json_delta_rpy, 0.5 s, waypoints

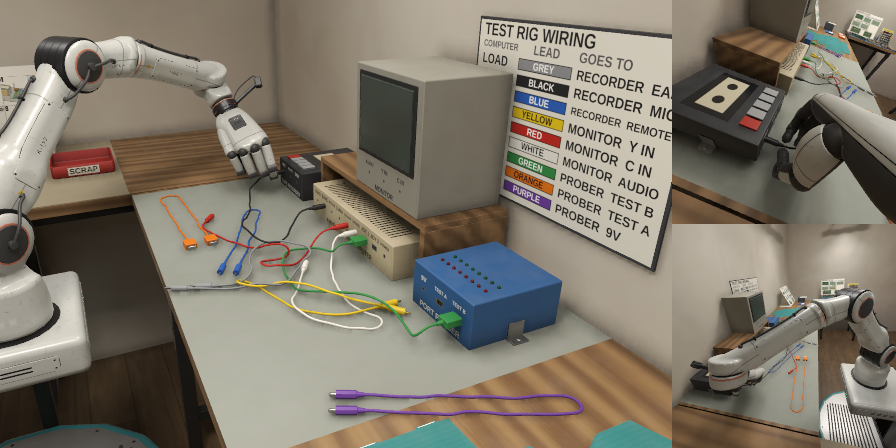R 673 260 30, 34 1 -94, -2 -100 -2, 3, tips 24 49 155, 25 85 157, 9 61 104, -14 58 92, -30 56 82. Base. Camera 223 -1093 519, 39 83 -40, 90 -43 0

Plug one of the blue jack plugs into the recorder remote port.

{"arm": {"position": {"x": -11.9, "y": -7.8, "z": 20.9}, "rotation": {"roll": -0.3, "pitch": 0.3, "yaw": -1.8}, "grip": 0.05, "thumb": {"thumb_x": 1.0, "thumb_y": -3.0, "thumb_z": 0.0}, "index": {"index_x": 0.0, "index_y": 3.0, "index_z": 0.0}, "middle": {"middle_x": 0.0, "middle_y": 0.2, "middle_z": 0.4}, "ring": {"ring_x": 0.0, "ring_y": -1.1, "ring_z": 1.6}, "little": {"little_x": 0.0, "little_y": -0.5, "little_z": 2.0}}}
